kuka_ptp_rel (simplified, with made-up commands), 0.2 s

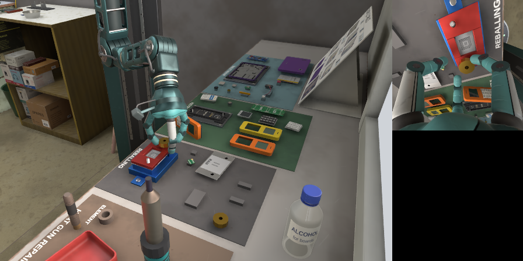R joints -42 -12 123 -18 -75 -155, 320 166 67, 1 -1 -100, -96 -26 0, 49, tips 0 -31 152, 33 19 153, -26 15 152. Torso joints 835. Base. Camera 981 252 518, -85 -2 -53, -2 100 0

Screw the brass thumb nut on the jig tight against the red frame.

PTP_REL {A1 -2.53, A2 -0.75, A3 0.03, A4 -1.49, A5 -0.44, A6 2.42}
GRIP(44.9)
